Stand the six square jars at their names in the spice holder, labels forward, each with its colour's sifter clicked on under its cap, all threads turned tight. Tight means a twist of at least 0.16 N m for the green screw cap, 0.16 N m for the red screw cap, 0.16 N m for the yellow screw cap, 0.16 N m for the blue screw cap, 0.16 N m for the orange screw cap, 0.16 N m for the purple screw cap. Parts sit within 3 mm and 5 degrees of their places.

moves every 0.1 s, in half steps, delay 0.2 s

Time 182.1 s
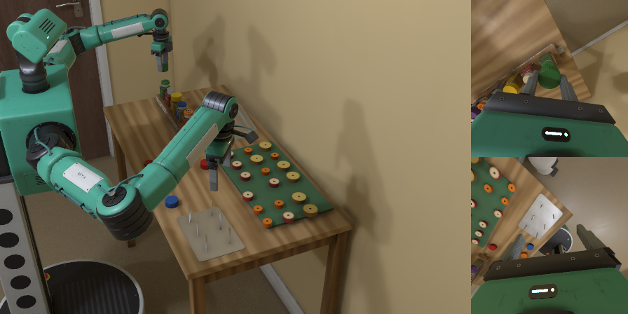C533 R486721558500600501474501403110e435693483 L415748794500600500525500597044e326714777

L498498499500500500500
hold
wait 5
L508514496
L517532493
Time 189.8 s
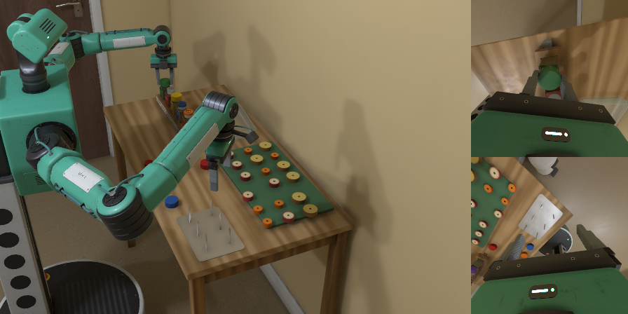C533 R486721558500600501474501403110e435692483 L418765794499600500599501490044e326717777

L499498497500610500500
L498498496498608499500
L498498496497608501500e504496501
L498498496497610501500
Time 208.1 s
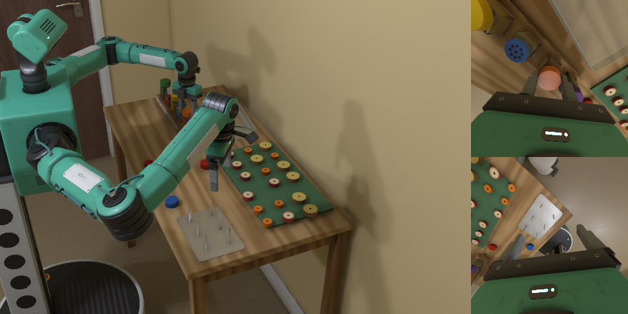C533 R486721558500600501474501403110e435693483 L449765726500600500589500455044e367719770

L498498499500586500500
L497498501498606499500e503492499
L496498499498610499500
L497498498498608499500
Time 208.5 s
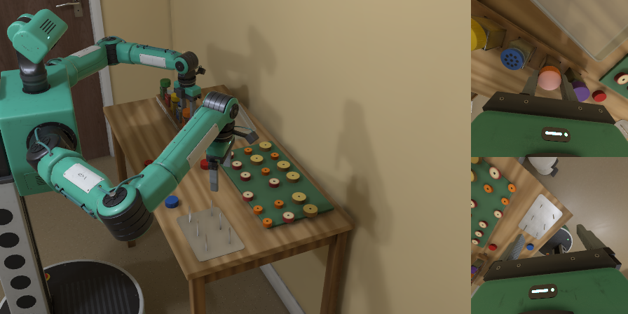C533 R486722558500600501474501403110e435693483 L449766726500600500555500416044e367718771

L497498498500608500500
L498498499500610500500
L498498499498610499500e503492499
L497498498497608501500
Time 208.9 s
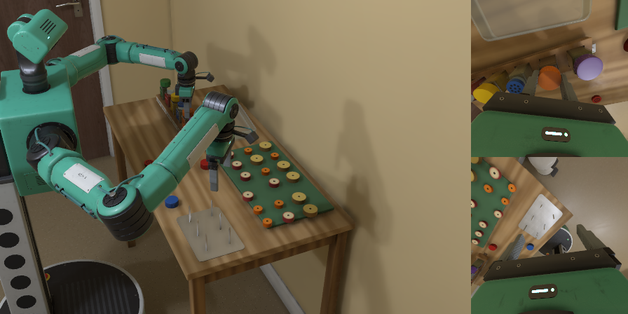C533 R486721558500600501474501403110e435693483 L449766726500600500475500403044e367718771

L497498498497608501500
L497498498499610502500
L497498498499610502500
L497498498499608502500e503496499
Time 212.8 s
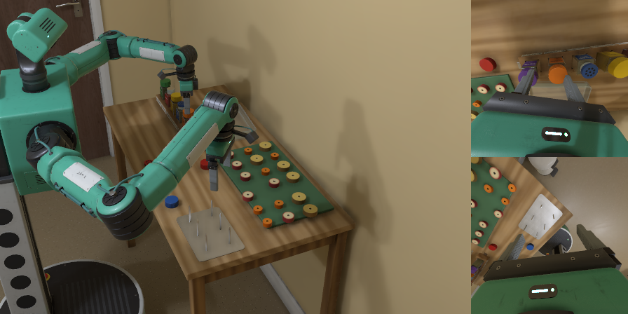C533 R486721558500600501474501403110e435692483 L448755715499600500484500599062e375712768

Re503502502 L490500374500482500500e578498454
L489500376500482500500e578502447
Re504504505 L489500376499482502500e578502437
L490500377497482501500e579500431
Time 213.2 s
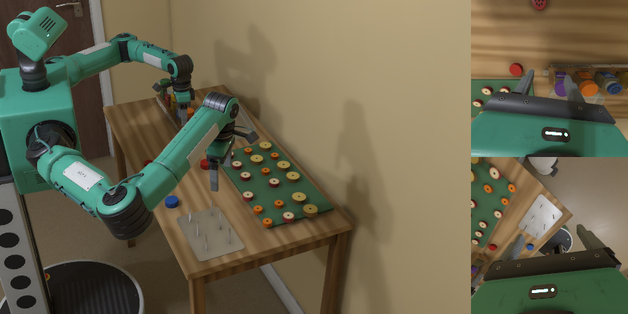C533 R486722558500600501474501403110e435692483 L446755687500600500471499596062e392712757

L489506378498484499500e576506426
L489504378498484499500e573504419
L488512377500482500500e570508412
L491518379500482500500e566508405
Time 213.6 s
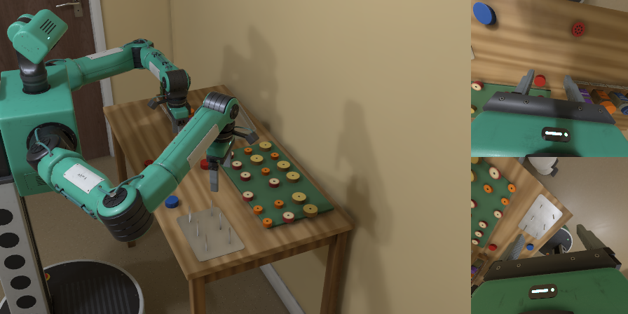C533 R486721558500600501474501403110e435692483 L445756659499600500459500591062e409712741

L490524381500484500500
L489534386498484499500
L489546393498484499500
L491560414498488499500
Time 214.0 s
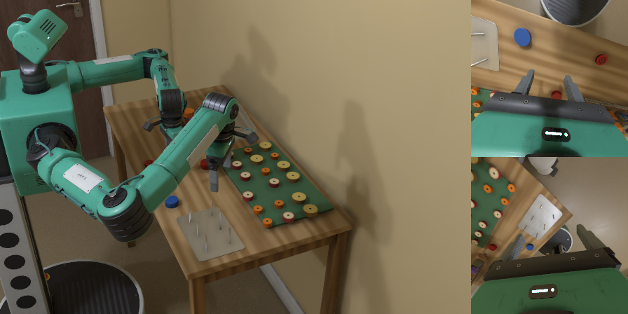C533 R486722558500600501474501403110e435693483 L444761632499600500448499585062e423715719

L493566439498492499500
L496556468
L497536491
L498516499
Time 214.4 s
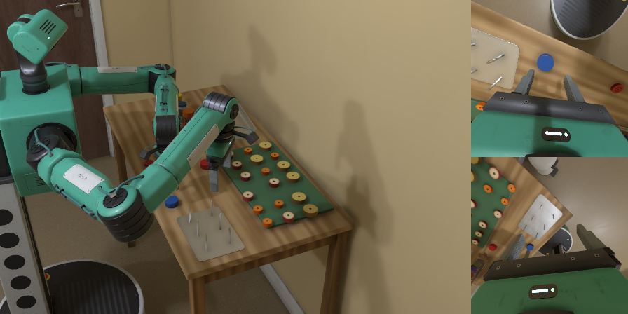C533 R486722558500600501474501403110e435692484 L442774615499600500441499580062e427723706

L499504502
hold
hold
hold
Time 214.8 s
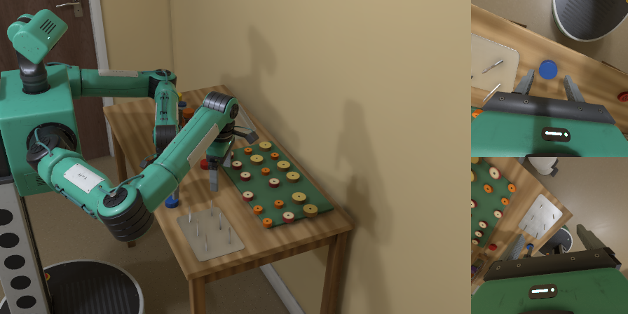C533 R486722558500600501474501403110e435692483 L443778614500600500441500580062e426724706

hold
hold
L498498503
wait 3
L498514499
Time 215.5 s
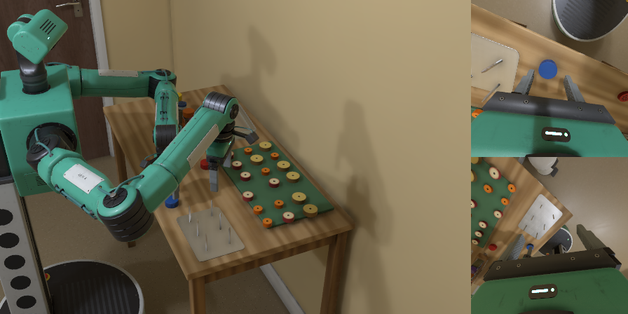C533 R486722558500600501474501403110e435692483 L443778614500600500441500580062e426724706

L500532500
L500542500
L500542500
L497528501
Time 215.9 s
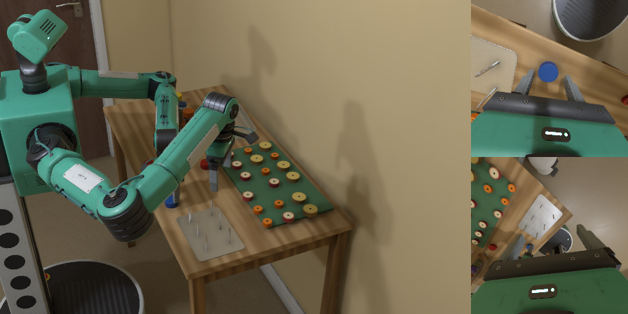C533 R486722558500600501474501403110e435692483 L443784614500600500441500580062e426728706

L497510501
L497502501
hold
hold
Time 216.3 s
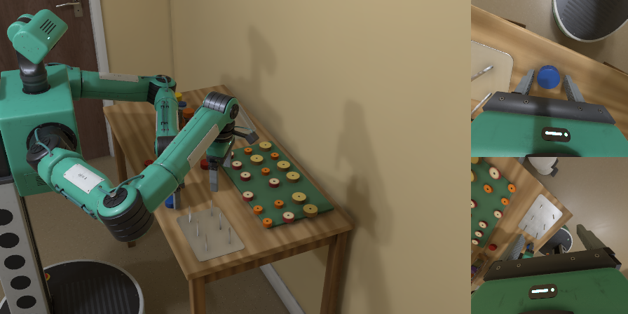C533 R486722558500600501474501403110e435692483 L443788614500600500441500580062e426730705

L499498502500500500469
hold
hold
hold
hold
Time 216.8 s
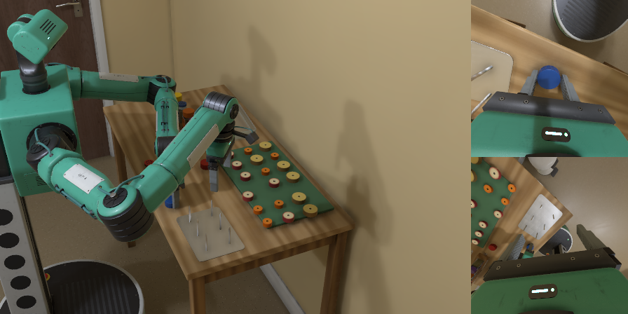C533 R486722558500600501474501403110e435692483 L443788614499600500441500580044e426730705

hold
L497476505500498500500
L498450511500490500500e503470509
L497420532500466500500e499456526
L496402555500442500500e490454549
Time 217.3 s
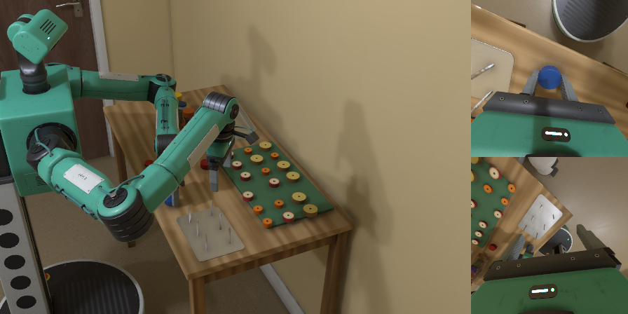C533 R486722558500600501474501403110e435692483 L443781616500600500435500576044e426727706

L495410577500420500500e479462568
L496428590501406503500e471470577
L497444593501402503500
L497456593502402501500
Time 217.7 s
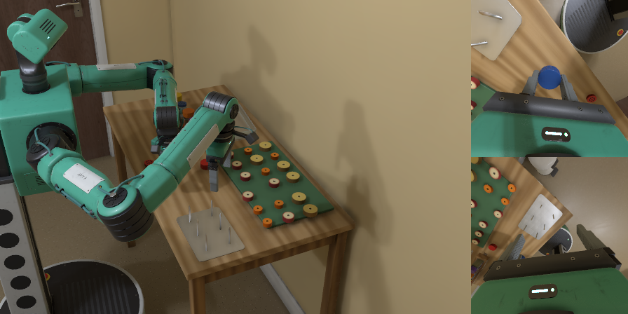C533 R486722558500600501474501403110e435692483 L442764631500600499405500532044e421718721

L497464593502400501500
L497470593501400503500
L495474591502402501500
L495478591502400501500e445484569
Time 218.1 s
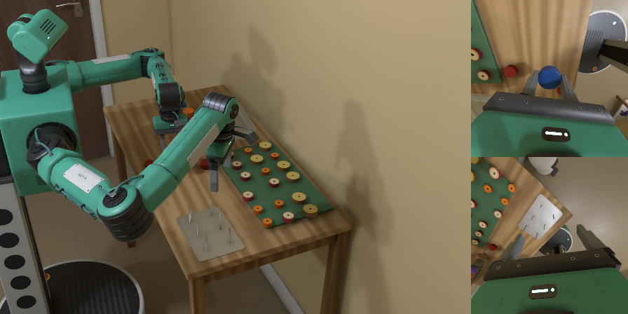C533 R486722558500600501474501403110e435692483 L442756651500600499409499458044e411715738

Re503500502 L497482593502400501500
L497484593502402501500
L497484593500402500500
L495490591500400500500
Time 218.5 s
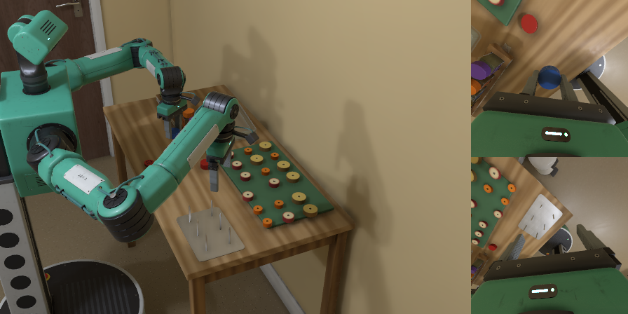C533 R486721558500600501474501403110e435692483 L441751671500600500464500407044e398711752

L496490590502400501500
L496490590502402501500
L497490593500402500500
L497492593500400500500
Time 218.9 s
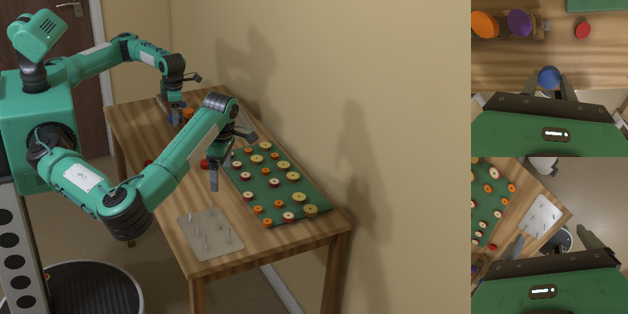C533 R486722558500600501474501403110e435693483 L441750692499600500539500408044e383711763

L497494593502400501500
L495496591502402501500e443492526
L495496591502402501500e445492523
L496496590501402498500e448496520
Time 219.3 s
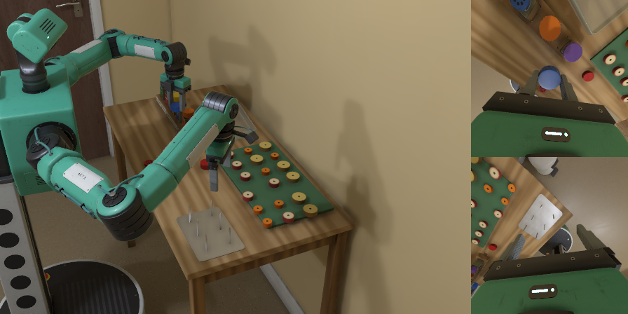C533 R486721558500600501474501403110e435692483 L440748712499600499592500460044e369710770

L498498591501400498500e453498516
L498498591502402501500e457500514
L497498585502410501500e466500511
L498498574503420499500e471500507
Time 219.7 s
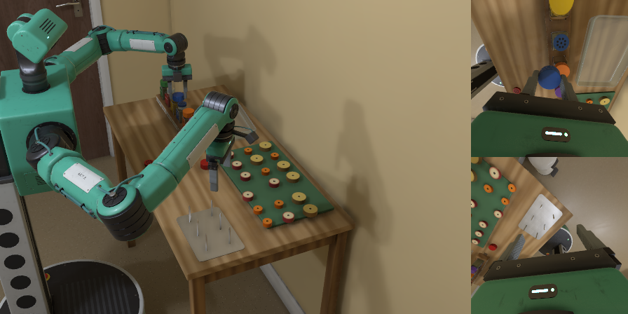C533 R486721558500600501474501403110e435692483 L439748733499600499594501535044e358709774

L496498551503442499500e482500505
L497498532500464500500e491500503
L498498513500484500500
L498500503
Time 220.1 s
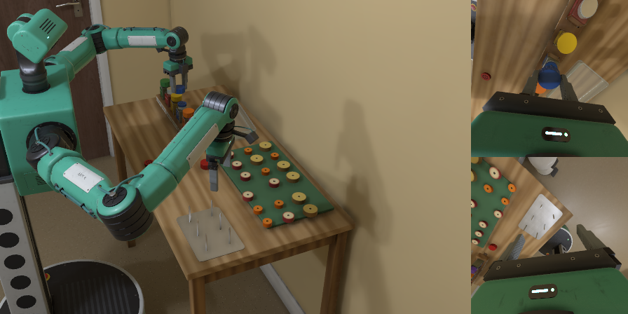C533 R486721558500600501474501403110e435692483 L439748745499600499567501574044e352709775

hold
hold
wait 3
L498498496
hold
